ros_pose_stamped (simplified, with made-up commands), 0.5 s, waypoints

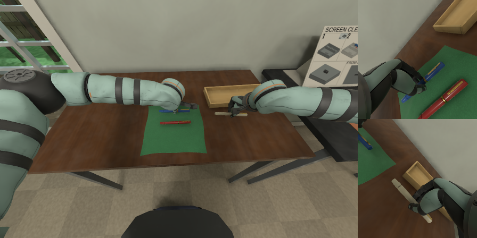R 535 -242 61, -1 0 -100, 100 0 -1, 10, tips 13 26 104, 17 49 105, 3 49 105. L 574 2 44, 1 0 -100, -100 -1 -1, 10, tips 12 -26 105, 17 -48 106, 3 -48 105. Base. Head -2 38. Camera 210 -4 453, 60 -2 -80, -3 -100 1
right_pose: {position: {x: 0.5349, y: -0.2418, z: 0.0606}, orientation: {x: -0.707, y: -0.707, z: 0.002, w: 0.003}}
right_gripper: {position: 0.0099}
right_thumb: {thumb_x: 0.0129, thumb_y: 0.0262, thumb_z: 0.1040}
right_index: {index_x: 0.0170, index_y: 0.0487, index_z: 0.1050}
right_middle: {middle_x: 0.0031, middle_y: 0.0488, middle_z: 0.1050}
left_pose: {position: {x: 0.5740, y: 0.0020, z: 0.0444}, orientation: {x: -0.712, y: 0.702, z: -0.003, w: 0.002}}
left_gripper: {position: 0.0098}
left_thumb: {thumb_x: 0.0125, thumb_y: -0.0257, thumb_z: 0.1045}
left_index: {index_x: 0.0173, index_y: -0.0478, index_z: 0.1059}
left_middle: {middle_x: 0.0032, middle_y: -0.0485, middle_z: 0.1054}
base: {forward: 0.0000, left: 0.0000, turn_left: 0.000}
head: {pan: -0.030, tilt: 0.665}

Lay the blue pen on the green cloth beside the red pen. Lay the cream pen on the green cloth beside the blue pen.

right_pose: {position: {x: 0.5539, y: -0.2083, z: 0.0626}, orientation: {x: -0.704, y: -0.710, z: -0.001, w: -0.001}}
right_gripper: {position: 0.0000}
right_thumb: {thumb_x: 0.0141, thumb_y: 0.0390, thumb_z: 0.1001}
right_index: {index_x: 0.0167, index_y: 0.0411, index_z: 0.1022}
right_middle: {middle_x: 0.0034, middle_y: 0.0445, middle_z: 0.1033}
left_pose: {position: {x: 0.5660, y: 0.0003, z: 0.0144}, orientation: {x: -0.712, y: 0.702, z: 0.000, w: 0.000}}
left_gripper: {position: 0.0000}
left_thumb: {thumb_x: 0.0140, thumb_y: -0.0405, thumb_z: 0.0999}
left_index: {index_x: 0.0175, index_y: -0.0371, index_z: 0.1020}
left_middle: {middle_x: 0.0035, middle_y: -0.0438, middle_z: 0.1035}
base: {forward: -0.0002, left: -0.0004, turn_left: -0.001}
head: {pan: -0.032, tilt: 0.665}
